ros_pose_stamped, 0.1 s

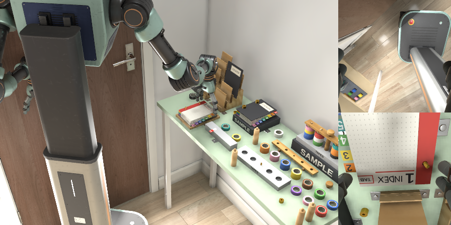R 426 -462 54, 3 -2 -100, 75 66 1, 114, tips 0 -67 146, 12 65 147, -12 65 147. L 140 242 139, -1 1 -100, -2 -100 -1, 126, tips 0 75 145, 12 -74 147, -12 -74 147. Base. Camera -1242 -590 1206, 80 15 -58, 17 -98 -2
right_pose: {position: {x: 0.4258, y: -0.4618, z: 0.0537}, orientation: {x: 0.413, y: 0.911, z: -0.004, w: 0.019}}
right_gripper: {position: 0.1142}
right_thumb: {thumb_x: 0.0000, thumb_y: -0.0665, thumb_z: 0.1457}
right_index: {index_x: 0.0115, index_y: 0.0647, index_z: 0.1468}
right_middle: {middle_x: -0.0115, middle_y: 0.0648, middle_z: 0.1471}
left_pose: {position: {x: 0.1397, y: 0.2420, z: 0.1385}, orientation: {x: -1.000, y: 0.011, z: 0.003, w: 0.005}}
left_gripper: {position: 0.1261}
left_thumb: {thumb_x: 0.0000, thumb_y: 0.0751, thumb_z: 0.1454}
left_index: {index_x: 0.0115, index_y: -0.0741, index_z: 0.1465}
left_middle: {middle_x: -0.0115, middle_y: -0.0741, middle_z: 0.1465}
base: {forward: 0.0000, left: 0.0000, turn_left: 0.000}

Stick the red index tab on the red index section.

right_pose: {position: {x: 0.4255, y: -0.4617, z: 0.0667}, orientation: {x: 0.413, y: 0.911, z: -0.005, w: 0.019}}
right_gripper: {position: 0.1144}
right_index: {index_x: 0.0115, index_y: 0.0651, index_z: 0.1465}
right_middle: {middle_x: -0.0115, middle_y: 0.0649, middle_z: 0.1471}
left_pose: {position: {x: 0.1398, y: 0.2419, z: 0.1385}, orientation: {x: -1.000, y: 0.011, z: 0.003, w: 0.005}}
